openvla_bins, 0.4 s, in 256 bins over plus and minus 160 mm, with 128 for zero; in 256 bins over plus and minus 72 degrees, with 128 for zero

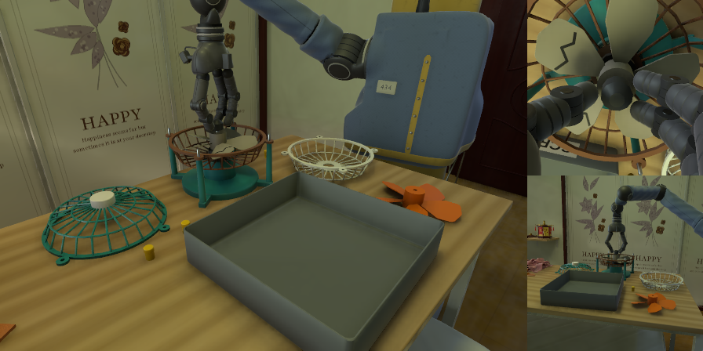R -115 -135 795, 0 90 43, 49 -38 79, 30, tips 0 -27 177, 15 26 178, -15 26 178. Base. Camera 384, -1 -90 -43

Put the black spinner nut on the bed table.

128 128 129 128 196 160 50 128 128 128 128 128 128 128 128 128 128 128 128
